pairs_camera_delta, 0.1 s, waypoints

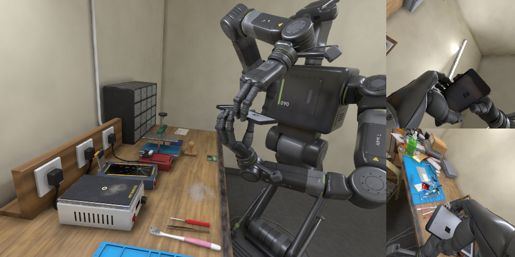R 156 -37 500, -16 90 41, -84 9 -53, 70, tips 15 5 125, 24 89 125, 6 90 125, -10 42 56, -22 42 51. L 133 -37 532, 6 -96 -27, 83 -10 54, 71, tips 15 -2 125, 21 -88 126, 4 -88 126, -13 -88 122, -28 -84 109. Camera 431, 9 -95 -31

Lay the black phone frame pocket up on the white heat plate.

R: position x=-1 y=+0 z=+0 rotation rx=+0.0 ry=-0.5 rz=-0.1 grip=-14 thumb thumb_x=+1 thumb_y=+31 thumb_z=-3 index index_x=-1 index_y=-17 index_z=-1 middle middle_x=-1 middle_y=-17 middle_z=-3 ring ring_x=+0 ring_y=-1 ring_z=+1 little little_x=+0 little_y=+0 little_z=+0 | L: position x=+0 y=+0 z=+0 rotation rx=-0.1 ry=+0.1 rz=+0.0 grip=+2 thumb thumb_x=+0 thumb_y=+1 thumb_z=+0 index index_x=+0 index_y=-2 index_z=+0 middle middle_x=+0 middle_y=-2 middle_z=-1 ring ring_x=+0 ring_y=-2 ring_z=+0 little little_x=+0 little_y=-2 little_z=+0
